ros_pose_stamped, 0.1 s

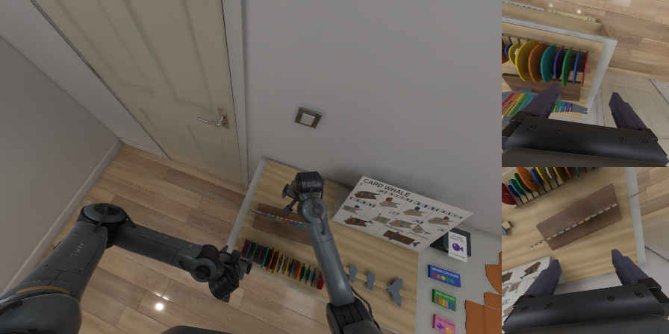R 423 -149 269, -1 -5 -100, 40 91 -5, 94. L 196 56 200, 33 -8 -94, 24 97 0, 94. Base. Camera 218 8 1040, 39 5 -92, 13 -99 0
right_pose: {position: {x: 0.4231, y: -0.1493, z: 0.2690}, orientation: {x: -0.206, y: -0.978, z: 0.027, w: 0.000}}
right_gripper: {position: 0.0940}
left_pose: {position: {x: 0.1964, y: 0.0558, z: 0.2005}, orientation: {x: 0.119, y: 0.978, z: -0.021, w: 0.171}}
left_gripper: {position: 0.0940}
base: {forward: 0.0000, left: 0.0000, turn_left: 0.000}

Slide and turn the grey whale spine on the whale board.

right_pose: {position: {x: 0.4125, y: -0.1446, z: 0.2568}, orientation: {x: -0.326, y: -0.944, z: 0.044, w: -0.007}}
left_pose: {position: {x: 0.1965, y: 0.0558, z: 0.2005}, orientation: {x: 0.119, y: 0.978, z: -0.021, w: 0.171}}
base: {forward: 0.0000, left: 0.0001, turn_left: 0.000}
